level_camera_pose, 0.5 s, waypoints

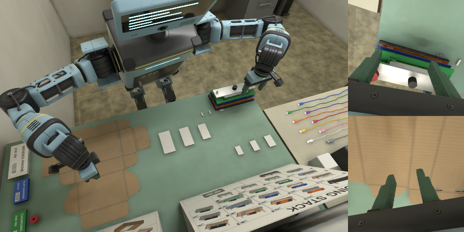R -303 757 219, 0 100 1, -57 0 82, 36. L 362 730 589, 0 100 0, -93 0 -36, 80. Base. Camera 867, 0 85 52, 100 0 0
R424689305500600501443500582036 L590682397500600500407500464080 B500500500

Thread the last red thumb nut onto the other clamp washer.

R393692284500600500442500582036 L591682397500600500407500464080
